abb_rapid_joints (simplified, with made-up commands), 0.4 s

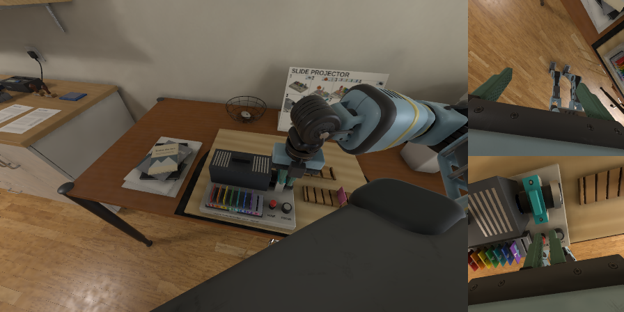R joints 108 68 -81 138 -92 93 -75, 351 -274 143, 2 -1 -100, -58 -81 -1, 12. L joints 150 58 -86 107 -60 115 -123, 397 303 401, 0 0 -100, 0 -100 0, 110. Torso joints 419. Base. Head -24 47. Camera 180 -33 521, 62 -28 -73, -41 -91 0
T_ROB_R: MoveAbsJ [108.0,68.0,-81.0,137.9,-91.6,93.5,-74.9], v10, fine, tool0;
T_ROB_R: g_MoveTo 12.1;
T_ROB_L: MoveAbsJ [149.8,57.6,-85.5,106.9,-60.4,115.2,-123.0], v10, fine, tool0;
T_ROB_L: g_MoveTo 110.0;
Set_torso [419.1];
Set_base [0.0,0.0,0.0];
Set_head [-24.3,47.2];

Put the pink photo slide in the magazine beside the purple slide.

T_ROB_R: MoveAbsJ [103.1,90.2,-80.5,138.1,-92.9,88.3,-96.5], v300, fine, tool0;
T_ROB_L: MoveAbsJ [149.7,57.6,-85.6,107.0,-60.4,115.2,-123.1], v10, fine, tool0;
Set_base [0.0,0.2,0.0];
